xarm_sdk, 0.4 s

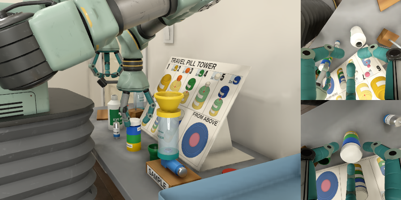R 384 0 96, 0 0 -100, 88 48 0, 54, tips 0 -35 147, 30 18 147, -30 18 146. L 406 199 199, 0 0 -100, 45 89 0, 28, tips 0 22 132, 19 -11 132, -19 -11 132. Base. Camera -51 -686 340, 57 79 -22, 81 -59 0
right.set_servo_cartesian([384.4, -0.2, 96.2, -179.8, 0.1, 118.6])
right.set_gripper_position(321)
right.move_thumb(0.0, -34.7, 146.5)
right.move_index(30.0, 17.5, 146.8)
right.move_middle(-30.1, 17.8, 146.1)
left.set_servo_cartesian([406.1, 199.2, 198.9, -180.0, 0.2, 153.1])
left.set_gripper_position(168)
left.move_thumb(0.0, 22.2, 132.3)
left.move_index(19.1, -10.8, 132.4)
left.move_middle(-19.0, -10.9, 132.3)
base.move(0.0, 0.0, 0.0)

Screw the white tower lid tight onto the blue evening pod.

right.set_servo_cartesian([384.1, 0.5, 95.1, -179.7, 0.0, 143.6])
right.set_gripper_position(253)
right.move_thumb(0.0, -28.7, 146.5)
right.move_index(25.0, 14.5, 146.8)
right.move_middle(-25.7, 14.6, 146.3)
left.set_servo_cartesian([406.0, 199.2, 198.9, -180.1, 0.2, 153.1])
left.set_gripper_position(166)
left.move_thumb(0.0, 22.1, 132.3)
left.move_index(18.6, -11.3, 132.6)
left.move_middle(-19.0, -10.7, 132.2)
base.move(0.0, -0.1, 0.0)
